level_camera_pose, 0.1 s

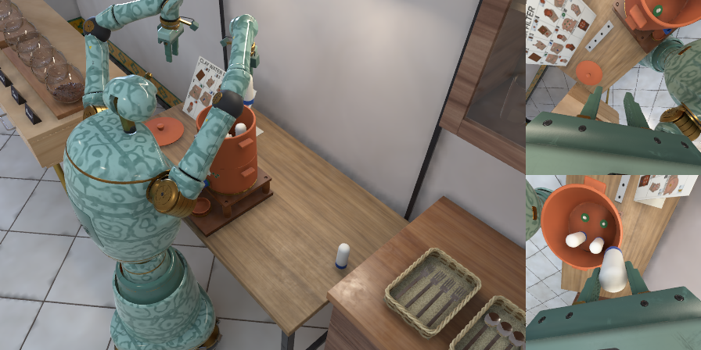R -67 893 1320, 1 100 2, 36 -3 93, 42. L -344 860 1451, -12 99 4, -32 0 -95, 39. Base. Camera 1429, -1 72 70, 100 1 0
R483723580501600502536497593042 L414715613488599504468500405039 B500500500

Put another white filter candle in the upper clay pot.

R470724582500600501501499600036
